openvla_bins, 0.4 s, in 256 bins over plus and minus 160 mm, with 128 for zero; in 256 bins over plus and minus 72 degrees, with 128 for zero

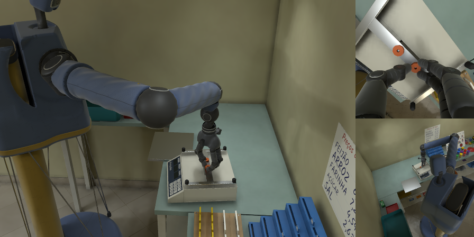R 134 207 1503, 1 87 50, 71 34 -62, 13, tips 0 -19 176, 15 16 177, -15 16 176. Base. Camera 1048, -1 -87 -49

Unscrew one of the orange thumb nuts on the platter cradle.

128 127 128 128 131 130 19 128 121 130 128 134 130 128 132 129 128 128 128
